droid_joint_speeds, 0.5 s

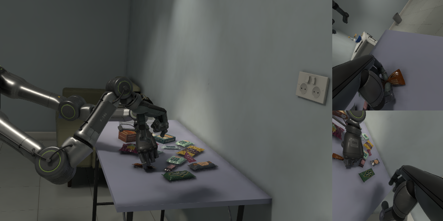R joints 49 50 100 50 -93 -12, 740 -440 206, 29 -23 -93, 86 49 15, 33, tips 18 20 133, 18 92 134, 7 51 88, -12 48 78, -25 46 71. L joints 79 -12 26 41 -72 -76, 774 -212 0, 25 -5 -97, 15 99 -1, 0, tips 21 -39 127, 23 -64 129, 7 -52 80, -12 -48 72, -25 -47 66. Torso joints 517. Camera 357 -1719 613, 30 93 -21, 95 -29 9

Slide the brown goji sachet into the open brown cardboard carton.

[0.00, 0.00, 0.00, 0.00, 0.00, 0.00, 0.70, 0.000, 0.000, 0.000, 0.000, 0.000, 0.000, 0.000, 0.000, 0.000, 0.000, 0.000, 0.000, 0.000, 0.000, 0.000, -0.01, 0.00, 0.00, 0.00, 0.00, 0.00, 1.00, 0.000, -0.002, 0.002, 0.002, 0.004, 0.000, 0.000, -0.002, 0.000, 0.000, -0.003, -0.003, -0.001, -0.002, -0.003, 0.000]
